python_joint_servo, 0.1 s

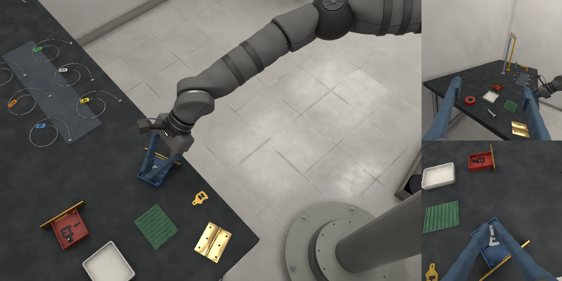R joints 78 8 -106 44 -87 37 -22, 778 5 23, 45 43 -78, 69 -72 0, 6. L joints 36 99 -67 137 118 42 119, 506 362 274, 97 -24 -7, -24 -97 -1, 124. Camera 582 325 799, 6 -48 -87, -99 -12 0
right.servo_j([1.362, 0.142, -1.842, 0.767, -1.519, 0.640, -0.387])
right.gripper.move(0.006)
left.servo_j([0.635, 1.724, -1.178, 2.393, 2.068, 0.735, 2.070])
left.gripper.move(0.124)

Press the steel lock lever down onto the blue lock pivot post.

right.servo_j([1.347, 0.132, -1.834, 0.737, -1.509, 0.644, -0.415])
right.gripper.move(0.008)
left.servo_j([0.635, 1.722, -1.177, 2.392, 2.071, 0.733, 2.068])
